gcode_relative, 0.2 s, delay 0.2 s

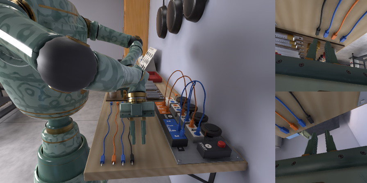R 430 -228 899, 12 -50 -86, 99 6 10, 21. L 312 166 895, -10 52 -85, -97 -24 -3, 21. Base. Camera 462 -630 1214, -9 93 -34, 99 11 3

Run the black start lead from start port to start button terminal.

T1 G91 G1 X-5.6 Y-0.4 Z-12.6 A-7.2 B1.2 C2.6 S20.7
T2 G91 G1 X3.3 Y10.6 Z-11.7 A6.5 B2.0 C-0.4 S20.7
